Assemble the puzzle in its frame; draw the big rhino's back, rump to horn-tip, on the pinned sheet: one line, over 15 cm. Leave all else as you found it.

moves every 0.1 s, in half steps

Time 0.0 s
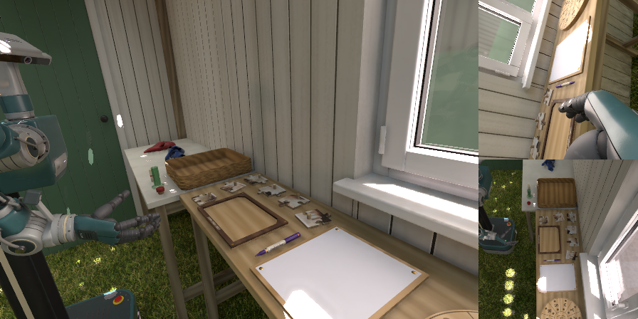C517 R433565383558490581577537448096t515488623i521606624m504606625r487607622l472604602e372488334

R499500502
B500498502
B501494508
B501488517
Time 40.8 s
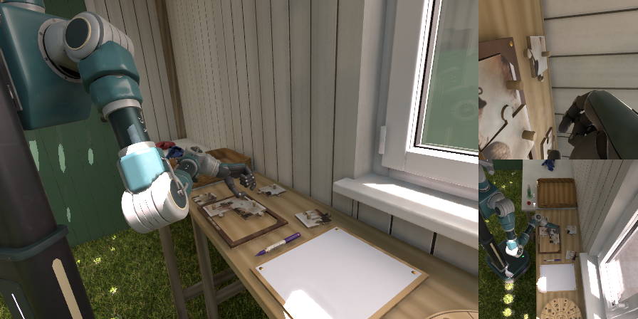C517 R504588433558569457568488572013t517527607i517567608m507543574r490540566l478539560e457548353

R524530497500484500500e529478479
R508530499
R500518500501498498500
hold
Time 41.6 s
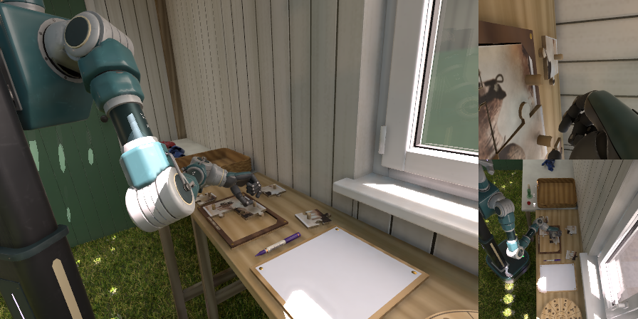C517 R508596433562569461562488578012t517528607i517567608m507543574r490540566l478539560e460546351

R497524500
R500512500i501495500
Ri501495500
Rt500501500i501495500
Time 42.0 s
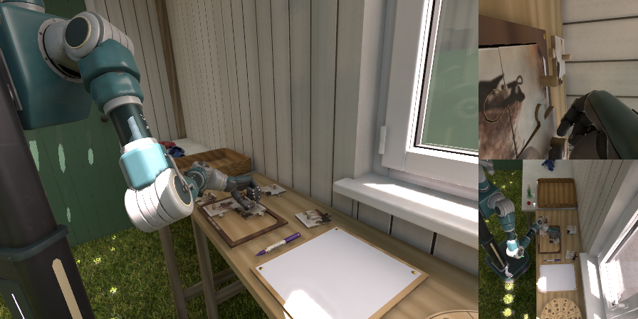C517 R508599433561569461562488577005t517532607i518560608m507543574r490540566l478539560e459547352

Rt500502500i500495500
Rt500503500i500495500
Rt500499499i500499499
Rt501502498i501497498m500500499r500500499l501500499
Rt501506496i501495496m500500497r500500497l501500497
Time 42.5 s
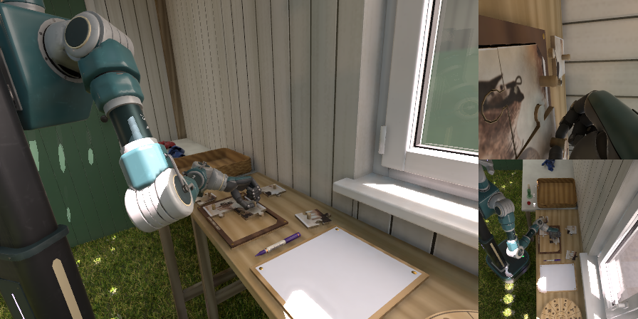C517 R508599433561569461562488577002t518533606i519556608m507543574r490540566l479539559e459547352

Rt500508496i501493496
R496500499500502500500t500507497m500500497r500500497l501500497
R494498498500506500500t500507497i501493497m500500497r500500497l501501497
R494500498499506502500m500500497r500500497
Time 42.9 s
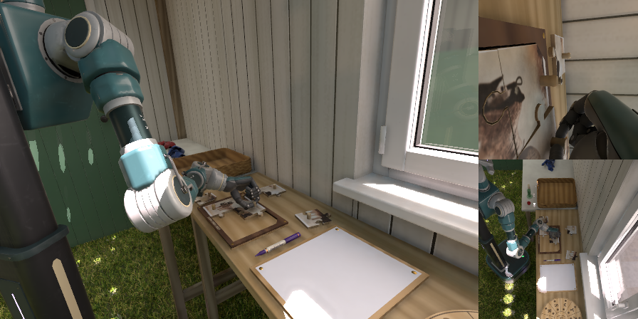C517 R507599432560569460564488576001t518534606i519556608m507544570r490540562l479539555e459547352

R497502500498504506500m500500497r500500497l500500498
R499504502497500508500m500500497r500500497l500500498
R499504502494498508500
R499506502494498508500m500500497r500501498l500501498
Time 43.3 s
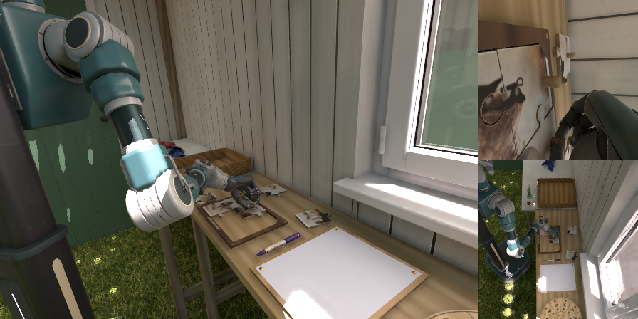C517 R507600433557571458565494576001t518534606i519556608m507544567r490539559l479540553e459548353

R499506502495500507500
R500502500499500504500i502492496m500500497r500501499
R500500500
Rm500501498r499501499l500501499
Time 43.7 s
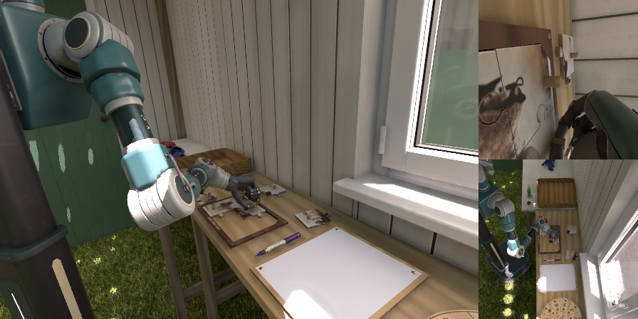C517 R507601433555572457565496576001t518534606i520556608m507544563r490541557l479541552e459548354

hold
Rt500505498i500494497r500501499
R497502500t500502499i500498499r501500500
Rt500499500i500501500m500499501r501499501l500499501
R497500500t500498500r500499501
Rt500497500i500502500
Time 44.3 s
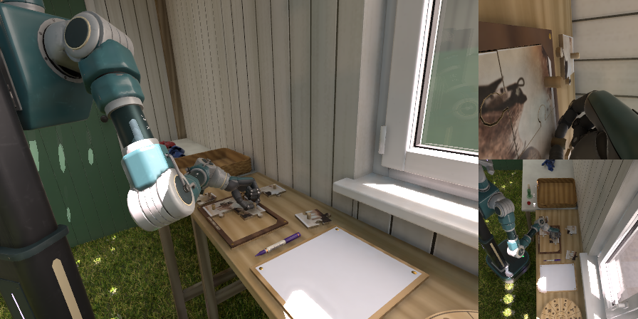C517 R507601433555572457565496576003t518533606i520557608m507544563r491540558l478540552e459548354

Rt500497500i500503500
R499496502t500494501i499508500m500500502r500500501l501500501
R498478499t500495500i499509500m500500506r500500503l501498503
R502458497498498499500t500498500i498506500r500499504l501499505
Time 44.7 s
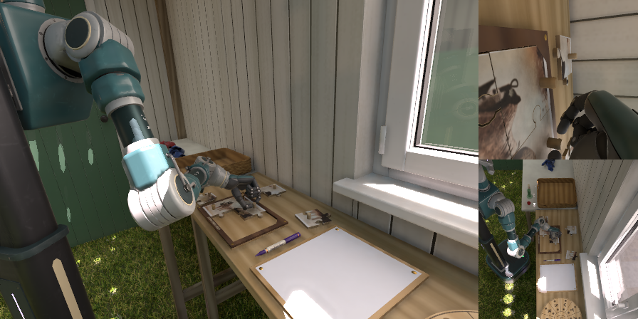C517 R507598433555572457565496576012t517527607i519565608m507543567r491540560l479539554e460548354

R515436489498496499500m500500506r500500506
R533428481498492499500m499500505l500500502e544464465
R557448467500488500500r499501503l500500502
R581476457500488500500m500500503
